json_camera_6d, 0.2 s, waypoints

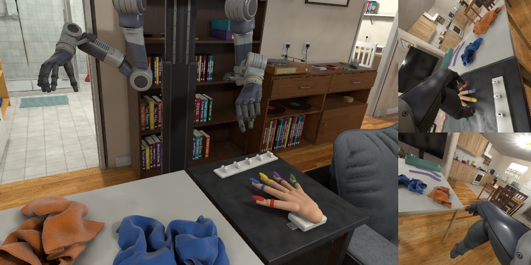R -457 -150 945, 16 98 9, -23 12 -97, 96, tips 15 -12 123, 21 106 124, 4 106 125, -13 107 122, -28 104 102. L 157 -20 912, 12 98 13, 47 -17 86, 40, tips 15 -9 124, 15 -84 125, 6 -43 74, -10 -40 66, -21 -39 59. Base. Camera 510, 6 -91 -41
{"right": {"position": [-0.457, -0.150, 0.945], "rotation": [0.960, -0.133, -0.247, -0.231, 0.123, -0.965], "gripper": 0.096, "thumb": [0.015, -0.012, 0.123], "index": [0.021, 0.106, 0.124], "middle": [0.004, 0.106, 0.125], "ring": [-0.013, 0.107, 0.122], "little": [-0.028, 0.104, 0.102]}, "left": {"position": [0.157, -0.020, 0.912], "rotation": [-0.872, 0.046, 0.487, 0.473, -0.172, 0.864], "gripper": 0.040, "thumb": [0.015, -0.009, 0.124], "index": [0.015, -0.084, 0.125], "middle": [0.006, -0.043, 0.074], "ring": [-0.010, -0.040, 0.066], "little": [-0.021, -0.039, 0.059]}, "base": [0.000, 0.000, 0.000]}

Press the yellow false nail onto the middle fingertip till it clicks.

{"right": {"position": [-0.458, -0.150, 0.945], "rotation": [0.960, -0.133, -0.247, -0.232, 0.123, -0.965], "gripper": 0.096, "thumb": [0.015, -0.012, 0.123], "index": [0.021, 0.106, 0.124], "middle": [0.004, 0.106, 0.125], "ring": [-0.013, 0.107, 0.122], "little": [-0.028, 0.104, 0.102]}, "left": {"position": [0.142, -0.038, 0.929], "rotation": [-0.886, 0.055, 0.460, 0.446, -0.168, 0.879], "gripper": 0.039, "thumb": [0.015, -0.010, 0.124], "index": [0.015, -0.084, 0.125], "middle": [0.006, -0.044, 0.074], "ring": [-0.010, -0.040, 0.066], "little": [-0.021, -0.039, 0.059]}, "base": [0.000, 0.000, 0.000]}
